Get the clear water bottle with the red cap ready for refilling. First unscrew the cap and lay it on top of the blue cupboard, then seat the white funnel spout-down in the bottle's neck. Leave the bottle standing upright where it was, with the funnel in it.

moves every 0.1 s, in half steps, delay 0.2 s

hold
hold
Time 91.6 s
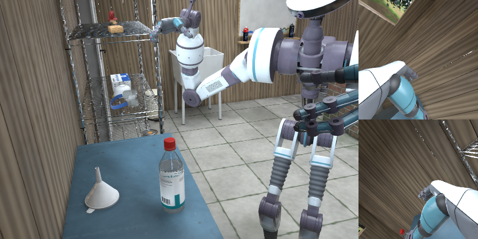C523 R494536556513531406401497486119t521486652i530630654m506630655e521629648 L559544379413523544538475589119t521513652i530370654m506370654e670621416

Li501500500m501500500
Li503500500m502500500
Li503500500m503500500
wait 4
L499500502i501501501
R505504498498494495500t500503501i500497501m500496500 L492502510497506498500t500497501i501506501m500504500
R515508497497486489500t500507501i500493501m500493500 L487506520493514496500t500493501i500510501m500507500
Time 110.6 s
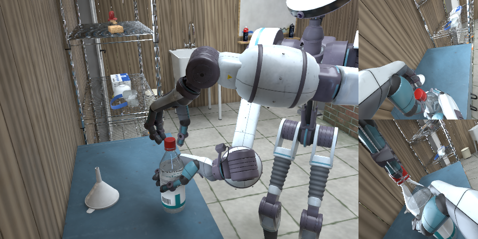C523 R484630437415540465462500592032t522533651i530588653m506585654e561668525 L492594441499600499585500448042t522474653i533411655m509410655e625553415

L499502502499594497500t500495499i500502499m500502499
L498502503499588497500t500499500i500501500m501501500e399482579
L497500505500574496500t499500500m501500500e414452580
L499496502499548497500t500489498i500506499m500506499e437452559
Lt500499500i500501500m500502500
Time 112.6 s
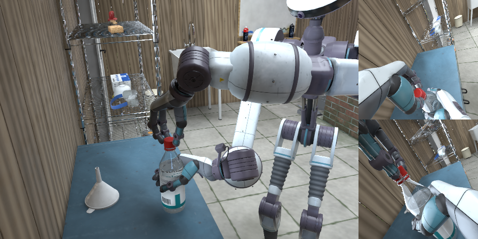C523 R484630437416541465462500592032t522533651i530588653m506585654e561668525 L491595442502600499581498441024t521464653i534420654m509418653e620547418

L501500503501432503500e526412510
L500500500501432503500
L497500501499434502500e499402538
L499500502499434502500
L499500502499432502500
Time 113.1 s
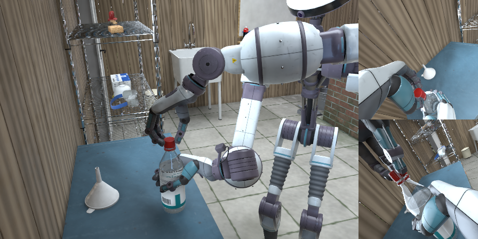C523 R484630437416540465462500592032t522533651i530587653m506585654e561667525 L491595442500600501600500504024t521463652i534419654m509418653e629525419

L498500499500428500500e471464536
L498500499498426499500e465508517
L498500499498416499500e449508529
L498502499498404499500e432500549
L497500501497412498500e428528538
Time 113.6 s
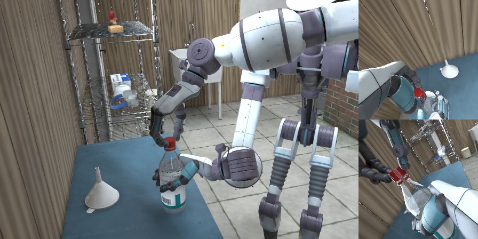C523 R484630437415540465462500593032t522533651i530587653m506585654e561668525 L492594442500600501576499565024t522463652i534419654m509418653e623512428

L498500503497430498500e440556517
L501496498497458496500e460552505
L502488497e485530498
L503488499499498497500e494512499
hold
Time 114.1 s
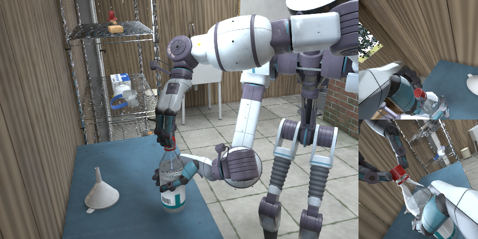C523 R484630437415540466462500593032t522533651i530587653m506585654e561667525 L491593441499600500524500597024t522463652i534419654m509418653e609521434

hold
hold
Rt502520495i500495499m500486494 L500498500e500510496
Rt501508499i500498500m500494498 L500492500e505514491
Rt500499500i500501500m501500500 L500486500e501512494
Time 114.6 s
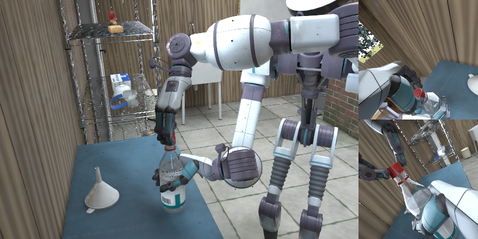C523 R484630437415540465462500593032t521533651i530587653m506585654e561668525 L491592442500600500524500597024t522463652i534419654m509418653e608522434

Rm500501500 L500480500e503508495
Rt500501500 L500478500e504512493
Rt500502500i499500500m500501500 L500476500e503510495
Rt500501499i500501500m500502499 L500478500e503510495
Rt500497500i500506501m500507500 L500482504e497510498
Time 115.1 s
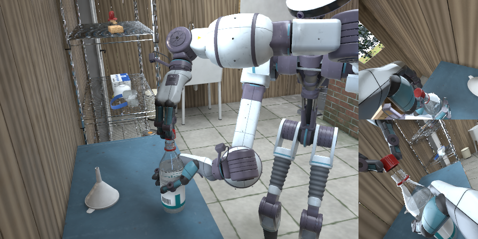C523 R484630437415540465462500593040t521528652i530590653m506587655e561668525 L491587442500600500524500597024t522463652i534419654m509418653e608526432

Rt500490501i500512501m499515499 L498490515500504500500
Rt501483502i500517501m499515500 L499498527500506500500
Rt501482501i500519500m500513500 L500498541500510500500
Rt500486500i500519499m500510500 L500500553500512500500
Rt500490500i500518498m500510500 L500500557500512500500
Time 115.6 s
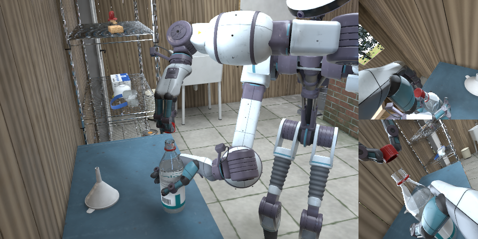C523 R484630437416541465462500592069t521515653i530606654m506603654e561667525 L491584446500600500527500596024t522463652i534419654m509418653e608527432

Rt500490500i500517497m500510500 L499500559500514500500e491490511
Rt500492500i500513498m500509500 L499500559500514500500
R502500501i500502500 L499502559500514500500
R505500503t500498500i500492502 L497504558500514500500
R513498505i500489503 L498510556501514498500
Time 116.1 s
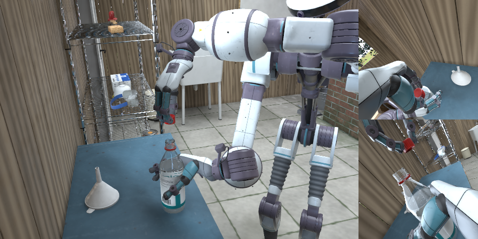C523 R484630437415541465462500593105t521499653i530632652m506616654e561667525 L491584460500600500538501593024t522463652i534419654m509418653e606526434

R526494510i500492502 L499528555501514498500
R538492514i500495501 L500548553502514501500e484516507
R548492520i500497500 L500574550502514501500e483538502
R555488524i500498500 L500594546500516500500e480580491
R563488526 L498608545500516500500e476592494
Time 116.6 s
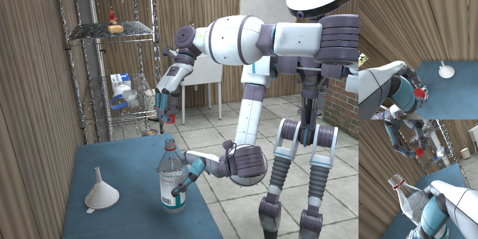C523 R490629439416541465462500592103t521497653i530621655m506619654e564669527 L491590476500600500550500587024t522463652i534419654m509418653e602528437

R569486529 L498610545502514501500e478574502
R575490535 L501614544500514500500e481564505
R575490537501498503500 L501610544500516500500
R569500532502490505500e520520543 L500606541502514501500e487600502
R561512522505482507500e514524558 L500598532502512501500e496636500
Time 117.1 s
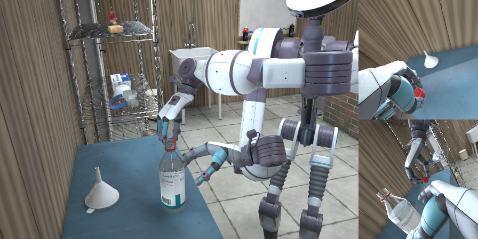C523 R510625449416540465461500592102t521497653i530619655m506619654e572672531 L491621490500600499563500578024t522463652i534419654m509418653e596548437

R549528511507474513500e534530579 L500586521500508500500e503640502
R540536506507466516500e531530597 L499574511499504502500e508618507
R532534504507470516500 L501558507
R517518503504484509500 L500542504e501518503
L498522499t504471490i498513496m499514495e497494501
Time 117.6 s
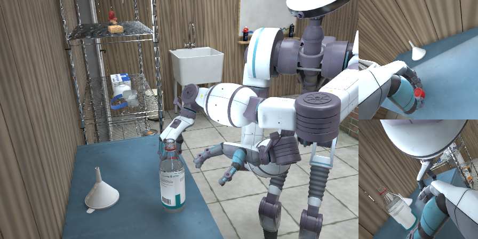C523 R524631452422535448442491581102t521497653i530619655m506619654e579679549 L491645496500600500569500572024t522463652i534419654m509418653e595579438

R498502499500498500500 Le500496500
hold
L502498501
hold
hold
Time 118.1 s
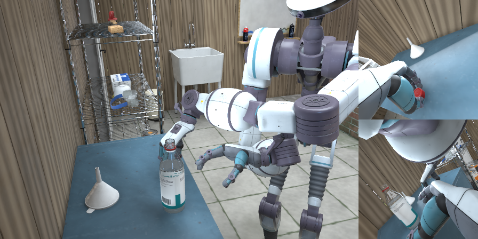C523 R525632452424533445439488578102t521497653i530619655m506619654e578680556 L490649496500600500569500572024t522463653i534419654m509418653e595581438

hold
hold
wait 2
L500504500
L500510500
L500512500t502472490i498514496
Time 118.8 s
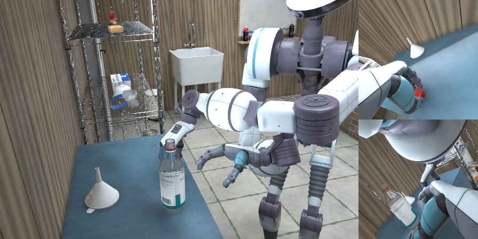C523 R525632452424533445439488578102t521497653i530619655m506619654e578680556 L491649497500600500569500572024t522463653i534419654m509418653e595581438

L500510500
L500510500e497492501
L500510500e496482500
L500500500e502508501
hold
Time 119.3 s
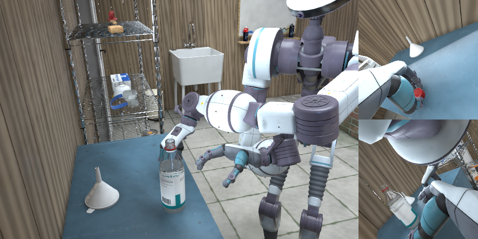C523 R525632452424533445439488578102t521497653i530619655m506619654e578680556 L491651497499600500569501572024t522463652i534419654m509418653e595582439

hold
hold
hold
hold
Lt501481494i498509497m500509497
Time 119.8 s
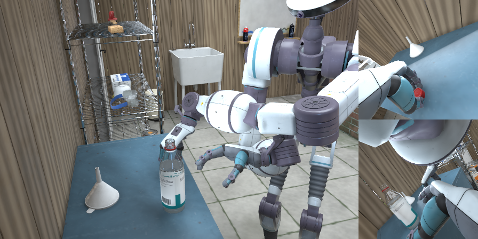C523 R525632452424533445439488578102t521497653i530619655m506619654e578680556 L491651497500600500569500572024t522463652i534419654m509418653e595583439

Lt500496499i500502499m500502499
Lt500501500i500499500m500499500
hold
Li500499500m500499500
Lt500500499i500499500
Lt500503500i500496500m500496500
Lt500508500i500493500m500493500
Lt500508501m500493501
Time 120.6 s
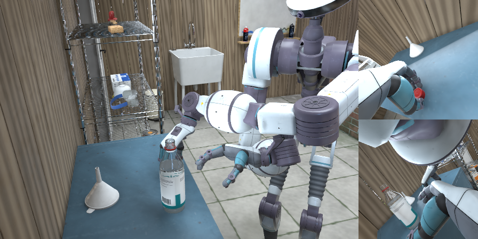C523 R525632452424533445439488578102t521497653i530619655m506619654e578680556 L491651497500600500569500572029t522466652i534417654m509415654e595583439

Lt500505501i500497501m500497501
R502502501 L500498500t500503500i500498500m500499500
R504508505503498504500 L500494500t500503500i500498500m500499500e503510499
R509518509508494507500 L500484500e504520500
R515532518512490511500 L500468500e504518500
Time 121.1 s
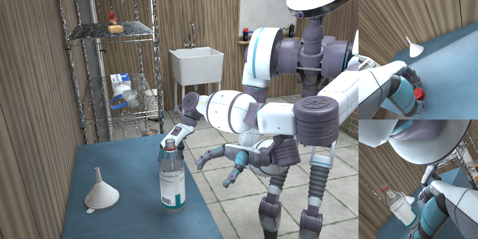C523 R526632453424533445439488578102t521497653i530619655m506619654e578680556 L491651497500600500569500572044t521474653i534410654m509409654e595583439

R521544523515486515500 L500452500
R526556531519482520500 L500442500
R529562534521480523500 L500440500
R529564534521480523500e456492599 L499452502
R528562532521482521500e456486588 L500470500
